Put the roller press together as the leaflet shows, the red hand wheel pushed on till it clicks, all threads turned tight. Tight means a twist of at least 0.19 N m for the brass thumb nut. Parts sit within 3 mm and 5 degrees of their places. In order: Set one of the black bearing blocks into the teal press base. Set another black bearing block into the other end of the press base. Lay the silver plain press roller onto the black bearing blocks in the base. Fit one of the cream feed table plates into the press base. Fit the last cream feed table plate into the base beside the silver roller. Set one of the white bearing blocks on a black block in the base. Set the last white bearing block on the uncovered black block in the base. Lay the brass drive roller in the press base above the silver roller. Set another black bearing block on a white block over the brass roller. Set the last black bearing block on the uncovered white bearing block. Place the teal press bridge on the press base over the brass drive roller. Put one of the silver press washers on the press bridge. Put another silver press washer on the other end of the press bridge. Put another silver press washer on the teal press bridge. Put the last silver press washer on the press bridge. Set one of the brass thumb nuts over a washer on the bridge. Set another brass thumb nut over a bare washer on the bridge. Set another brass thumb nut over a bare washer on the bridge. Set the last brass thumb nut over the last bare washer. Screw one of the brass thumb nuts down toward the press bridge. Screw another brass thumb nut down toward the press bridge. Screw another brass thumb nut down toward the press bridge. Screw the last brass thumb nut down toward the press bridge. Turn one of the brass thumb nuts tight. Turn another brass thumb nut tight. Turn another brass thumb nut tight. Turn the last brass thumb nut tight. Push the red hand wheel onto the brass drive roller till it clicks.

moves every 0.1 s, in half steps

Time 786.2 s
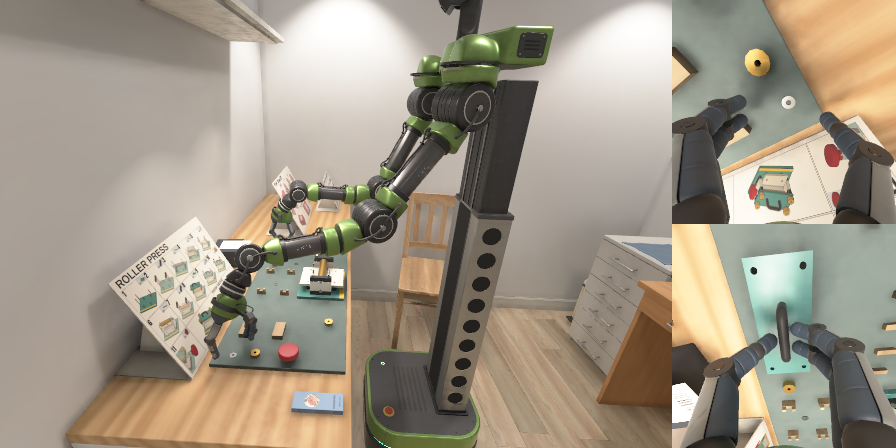C522 R447649569500600501600500494014t500485645i512515647m488515647e551591580 L437653417500600500436500424081t500549646i512451647m488451647e529580457

Rt500505500i500495500m500495500
Rt500501500i500495500m500495500
Rt500505498i500496499m500496499
Rt500515493i500489495m500489495
R502500502t500524487i500483491m500483491
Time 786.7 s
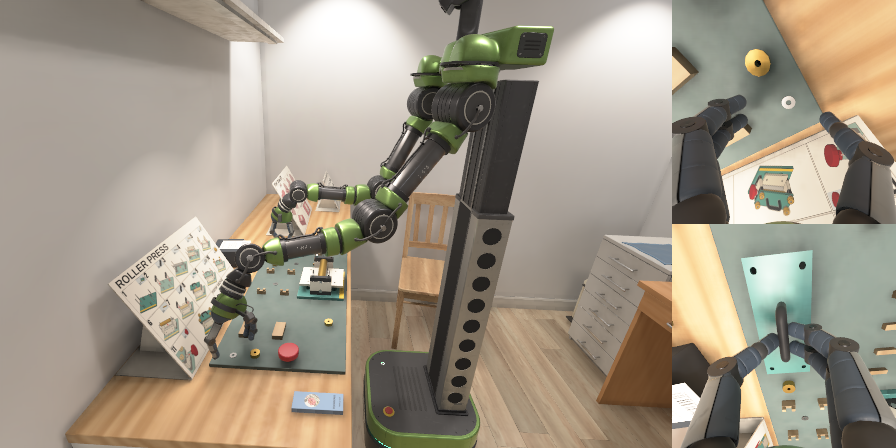C522 R447649569500600501600500494007t500487645i512512647m488512647e551591580 L437653417500600500436500424081t500549646i512451647m488451647e529580457

R502496500t500525485i500481490m500481490
R508480494t500525486i500481491m500481491
R515464482i500480491
R531450457t500523488
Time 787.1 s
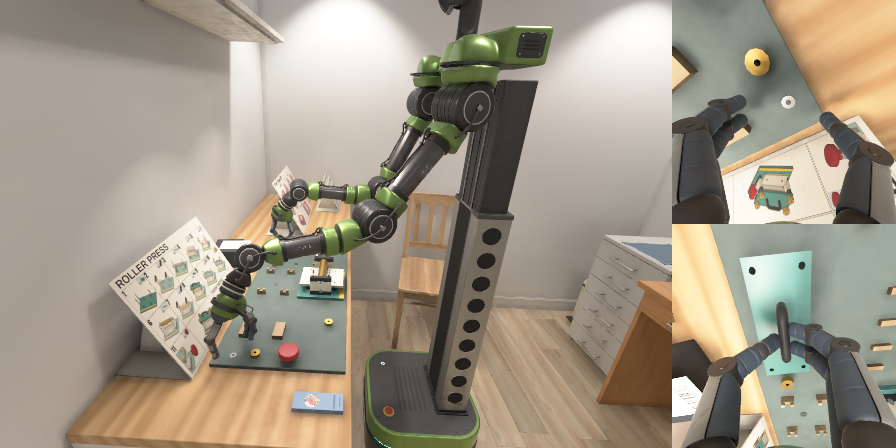C522 R448647568500600501600500494006t500489644i512512646m488512646e551591579 L436653417500600500436500424081t500549646i512451647m488451647e529580457

R546446431
R559444410
R565444396
R569446392
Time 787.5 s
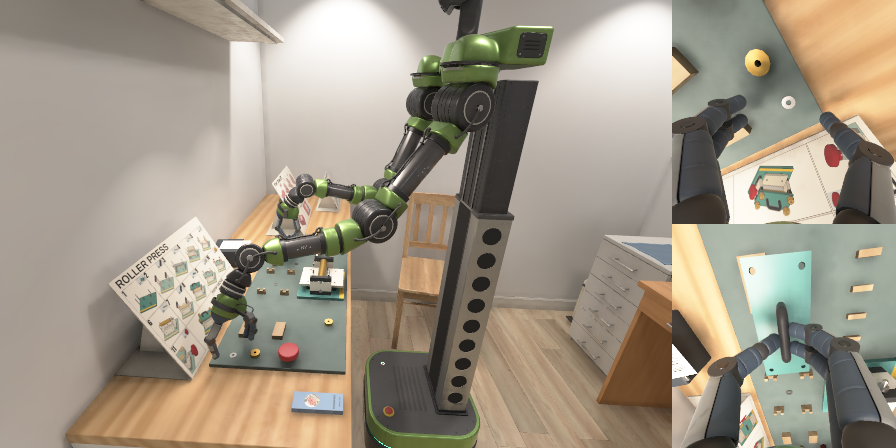C522 R455639556500600501600500494006t500489644i512512646m488512646e557593576 L437653417500600500436500424081t500549646i512451647m488451647e529580457

R569446390498498500500
R571448392
R571446392
R571446392
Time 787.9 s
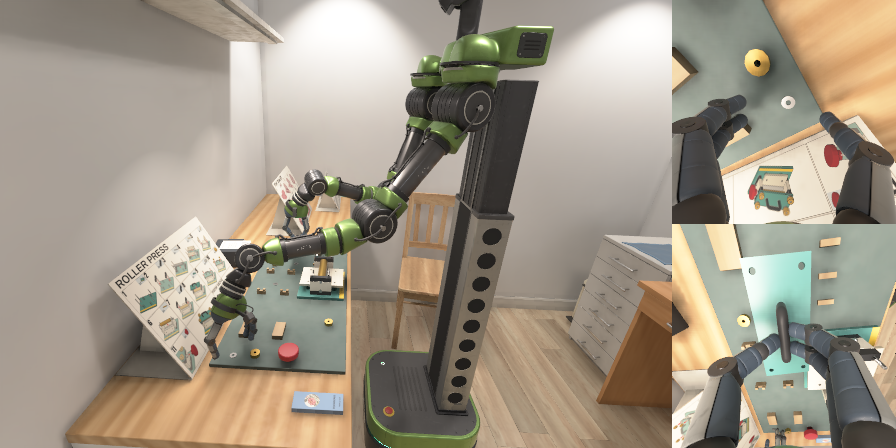C522 R467630537499600500600501495006t500489644i512512646m488512646e561594572 L437653417500600500436500424081t500549646i512451647m488451647e529580457

R571448390
R573454388
R573462386
R575474384
